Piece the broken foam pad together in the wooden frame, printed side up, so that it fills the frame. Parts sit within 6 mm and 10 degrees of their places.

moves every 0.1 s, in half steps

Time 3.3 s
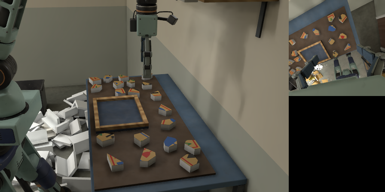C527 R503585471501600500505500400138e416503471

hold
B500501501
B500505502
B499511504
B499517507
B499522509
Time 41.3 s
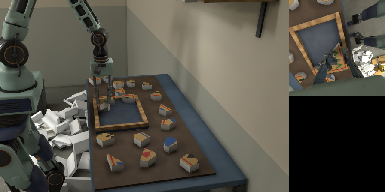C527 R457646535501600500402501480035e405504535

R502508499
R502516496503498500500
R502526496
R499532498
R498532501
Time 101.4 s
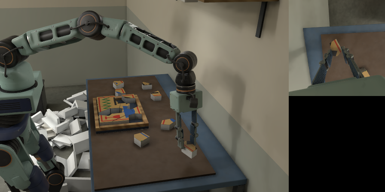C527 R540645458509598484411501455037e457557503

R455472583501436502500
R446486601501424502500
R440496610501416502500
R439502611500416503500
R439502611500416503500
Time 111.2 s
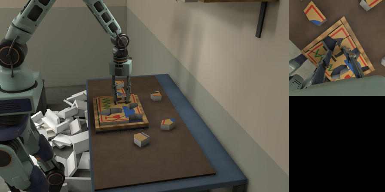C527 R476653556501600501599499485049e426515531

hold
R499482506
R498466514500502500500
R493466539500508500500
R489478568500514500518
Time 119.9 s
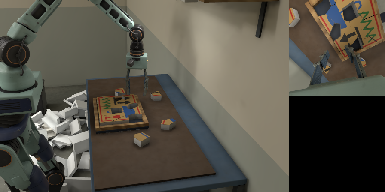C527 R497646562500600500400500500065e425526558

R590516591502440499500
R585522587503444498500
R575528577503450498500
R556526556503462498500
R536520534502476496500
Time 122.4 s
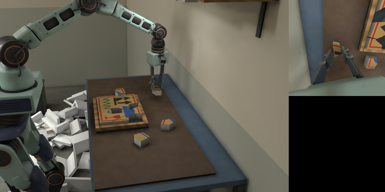C527 R519648585501600501416502446035e440546561

R476460490500452500500
R464474484500434503500
R456486479500420503500
R453496479498412501500
R453500479500410500500
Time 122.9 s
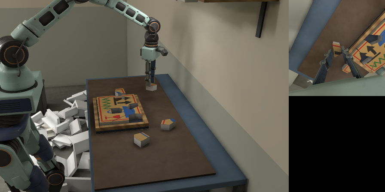C527 R509642581500600501465501406035e434533555

R453500479501412502500
R452498477500412503500
R453498479498410501500
R453500479500410500500
R453500479500410500500e481470472
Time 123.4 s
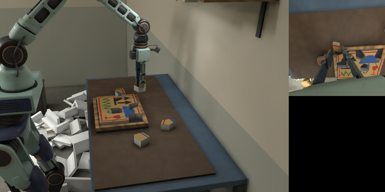C527 R496642575500600500547500412035e430523546

R452500477500412500500
R453500479498412501500
R453500479498410501500
R453500479501412502500
R453502479501412502500
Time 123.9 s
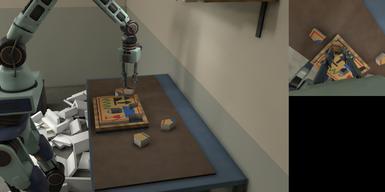C527 R483642569500600500597500477035e425516537

R455506478500414500500
R456510479500416500500
R460514481501424502500
R472512488500446503500
R483510493498468501500
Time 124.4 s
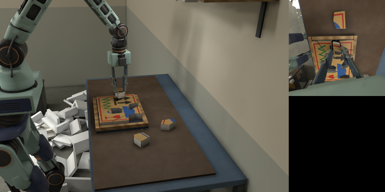C527 R473645564500600500589500546035e422512530

R492504499500484500500
hold
R500500500
hold
hold
hold
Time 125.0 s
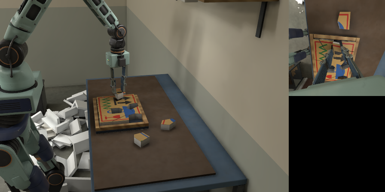C527 R472646564500600500585500552035e422512529

R500506500502500499500
R500512503503500498500
R500520503
R500526500
R499526498
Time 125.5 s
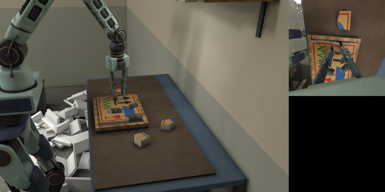C527 R472650564501600501585499552035e424514529

R500522500
R500514500
R500508500500500500522
hold
hold
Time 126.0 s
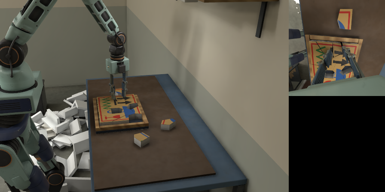C527 R472653564501600501585499552051e426515530

hold
hold
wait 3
R500482507500502500500
R500466517500504500500
R498472546500512500500
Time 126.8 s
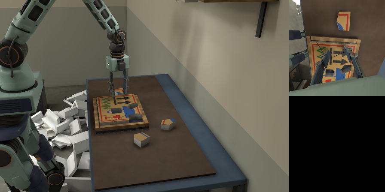C527 R472651565501600501586498551057e424514530

R497494576498520501505
R497514600498526501500
R496526606498528501500
R496526581500522500500
R497518551500512500500
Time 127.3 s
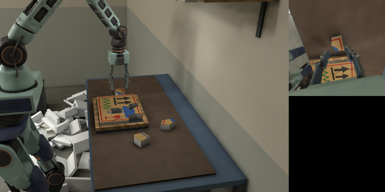C527 R471652589500600500595500531062e427520546

R499508523502506499500
R500502507502502499500
hold
hold
R500518500
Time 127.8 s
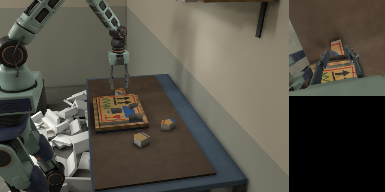C527 R470653592501600500596499528062e427522548

R500532500
R501528502
R501512502
R500504500
R500502500500500500468
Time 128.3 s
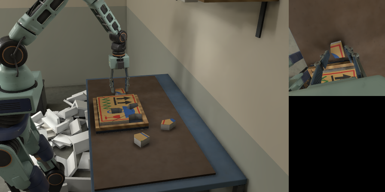C527 R471659593501600500596499528062e429524549

hold
hold
hold
hold
hold
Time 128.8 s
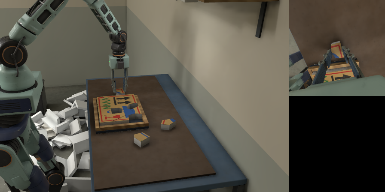C527 R471659593501600500596499528038e429524549

R500496500
R500470500
R500442497500502500500
R505432482500512500500
R511444463500524500500
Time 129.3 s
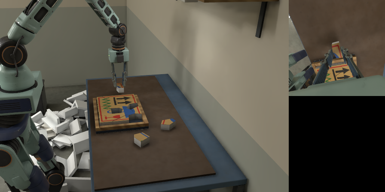C527 R471648591501600500597499525033e425519546

R524460432500544500500
R531474405498562501500
R538486386500574503500
R541496377501578502500
R541500374500580500500
